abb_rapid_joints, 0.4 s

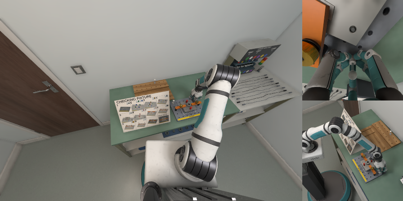R joints 22 53 87 -13 28 1, 650 -261 36, 15 -17 -97, 96 -19 18, 20, tips 0 -18 145, 17 -6 144, 11 14 145, -10 15 145, -17 -5 144. Torso joints 774. Base. Camera 17 186 861, 59 0 -81, 0 -100 0
MoveAbsJ [21.6,53.2,87.5,-12.7,28.1,1.1], vmax, fine, tool0;
g_MoveTo 20.1;
Set_thumb [0.0,-18.4,144.6];
Set_index [17.5,-5.7,144.1];
Set_middle [10.9,14.2,144.5];
Set_ring [-10.1,14.7,144.7];
Set_little [-16.6,-5.3,143.9];
Set_torso [773.9];
Set_base [0.0,0.0,0.0];

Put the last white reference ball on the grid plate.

MoveAbsJ [21.7,52.0,88.0,-12.4,28.8,0.7], vmax, fine, tool0;
g_MoveTo 27.6;
Set_thumb [0.0,-21.7,145.8];
Set_index [21.3,-6.9,146.5];
Set_middle [13.4,17.9,146.7];
Set_ring [-12.8,17.5,146.9];
Set_little [-21.4,-6.9,146.5];
Set_base [0.0,-0.1,0.0];
